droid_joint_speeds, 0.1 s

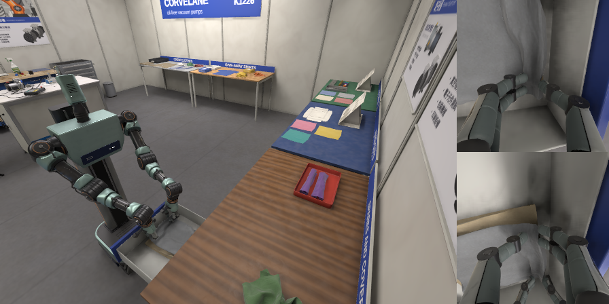R joints 49 -13 39 -1 -100 -169, 586 -82 714, -22 10 -97, -98 0 22, 16, tips 0 -17 146, 12 16 147, -12 16 147. L joints 46 -14 43 1 -100 13, 578 59 714, -21 -16 -96, -98 0 21, 17, tips 0 17 145, 12 -16 146, -12 -16 146. Torso joints 616. Base. Camera 1354 -396 1716, -49 68 -55, 82 58 -2

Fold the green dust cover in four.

[-0.05, 0.01, 0.24, 0.06, -0.17, -0.02, 0.88, 0.000, 0.000, 0.000, 0.000, 0.000, 0.000, 0.000, 0.000, 0.000, -0.07, 0.00, 0.27, 0.00, -0.14, -0.02, 0.87, 0.000, 0.000, 0.000, 0.000, 0.000, 0.000, 0.000, 0.000, 0.000, 0.000, 0.000, 0.000, 0.00]
